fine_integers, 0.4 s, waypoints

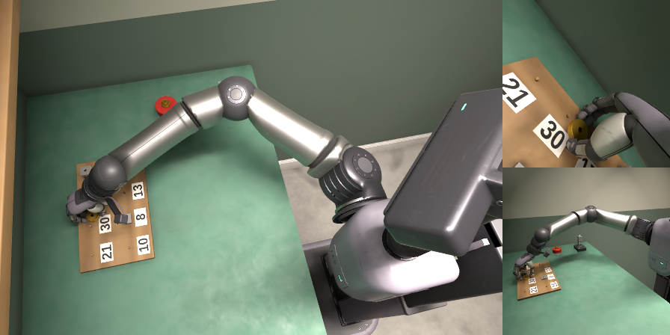R 639 -256 27, 0 0 -100, 100 1 0, 29, tips 13 19 104, 20 60 105, 5 60 106, -8 34 55. Base. Camera 367 80 902, -13 -39 -91, -97 23 5
63902,-25578,2661,-22064,-22306,-45,2875,1258,1851,10441,2023,6015,10537,541,5956,10565,-842,3388,5510,0,0,0

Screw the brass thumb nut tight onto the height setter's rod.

63912,-25577,2555,-22073,-22303,-72,1094,1264,1736,10443,2029,5150,10546,540,5736,10574,-841,3387,5519,-24,-4,0
